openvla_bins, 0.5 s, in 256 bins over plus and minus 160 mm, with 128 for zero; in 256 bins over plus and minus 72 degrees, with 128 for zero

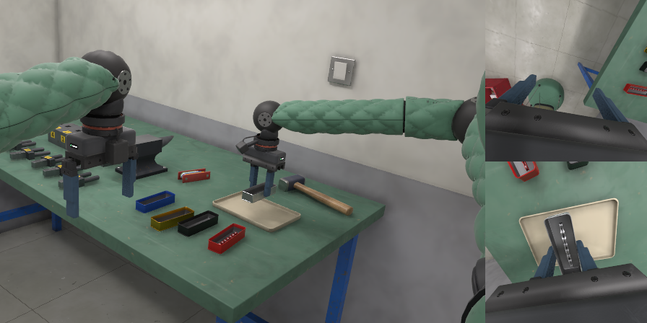R 49 78 1259, -11 95 31, -79 -27 55, 39. L -243 65 774, -11 94 31, 53 -21 82, 110. Camera 540, 11 -94 -31

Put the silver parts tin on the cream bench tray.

126 135 140 127 131 129 0 128 128 128 128 128 128 255
